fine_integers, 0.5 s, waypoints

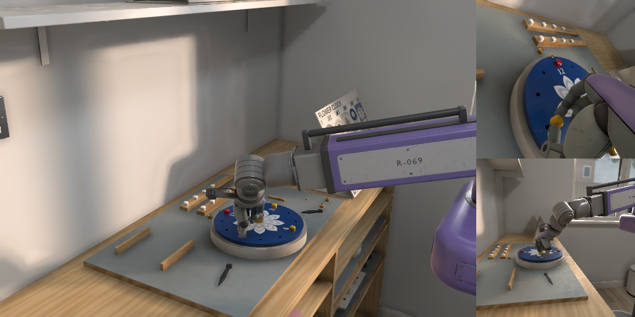R 599 84 68, -1 0 -100, 56 -83 0, 0, tips 17 34 104, 18 60 104, 7 35 81, -8 30 74, -17 32 66. Base. Camera 25 978 650, 52 -79 -34, -83 -55 1
59927,8357,6816,-30006,-9264,84,0,1741,3425,10350,1850,6047,10445,687,3454,8133,-834,3030,7359,-1740,3175,6572,0,0,0

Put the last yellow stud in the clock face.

59815,8302,6121,-29996,-9260,80,0,1743,3528,10418,1821,5934,10400,676,3484,8190,-849,3025,7237,-1666,3191,6614,26,-23,0
